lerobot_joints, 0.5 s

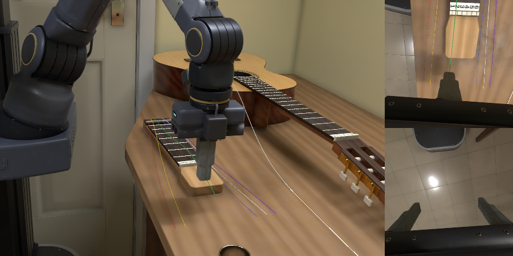R joints -38 39 7 67 -19 89 47, 442 57 1006, 0 0 -100, 0 100 0, 110. L joints 28 20 -7 94 -17 56 -19, 397 475 824, 0 0 -100, -12 99 0, 0. Torso joints 393. Camera 1082 314 1174, -91 18 -36, 17 98 6
{"right_j1.pos": -37.8, "right_j2.pos": 38.5, "right_j3.pos": 7.1, "right_j4.pos": 67.4, "right_j5.pos": -18.7, "right_j6.pos": 88.8, "right_j7.pos": 46.6, "right_grip.pos": 100, "left_j1.pos": 27.7, "left_j2.pos": 20.1, "left_j3.pos": -7.1, "left_j4.pos": 93.9, "left_j5.pos": -17.0, "left_j6.pos": 55.7, "left_j7.pos": -18.6, "left_grip.pos": 0, "t1.pos": 393.1}

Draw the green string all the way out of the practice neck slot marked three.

{"right_j1.pos": -37.8, "right_j2.pos": 38.6, "right_j3.pos": 7.0, "right_j4.pos": 67.4, "right_j5.pos": -18.7, "right_j6.pos": 88.8, "right_j7.pos": 46.6, "right_grip.pos": 100, "left_j1.pos": 23.7, "left_j2.pos": 22.5, "left_j3.pos": -5.8, "left_j4.pos": 99.2, "left_j5.pos": -20.4, "left_j6.pos": 52.0, "left_j7.pos": -17.3, "left_grip.pos": 0, "t1.pos": 393.1}
